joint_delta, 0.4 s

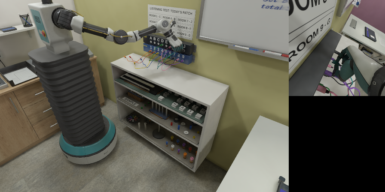R joints 56 32 42 -7 -77 71, 572 -628 1034, 24 9 -97, 2 -100 -8, 0, tips 17 35 107, 19 55 109, 7 45 62, -10 43 56, -22 42 51. Torso joints 413. Base. Camera -516 -1324 1549, 58 56 -58, 68 -73 -3

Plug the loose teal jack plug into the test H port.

R509497482494509500499t501506497i501494497m500500500r500500500l501499500 B500500500
